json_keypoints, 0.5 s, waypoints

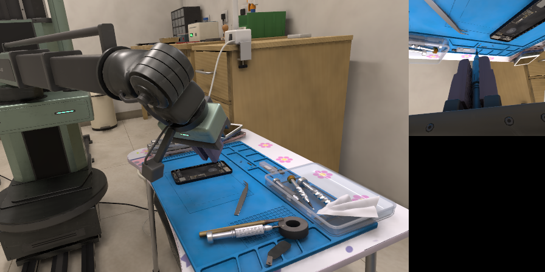R 740 412 115, -36 49 -80, -81 -59 0, 10. Camera 1170 236 303, -88 34 -33, 38 92 -7
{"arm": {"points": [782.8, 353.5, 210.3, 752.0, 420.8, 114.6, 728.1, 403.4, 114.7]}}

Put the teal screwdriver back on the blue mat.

{"arm": {"points": [782.1, 354.4, 165.9, 748.1, 417.9, 69.4, 731.9, 406.1, 69.5]}}
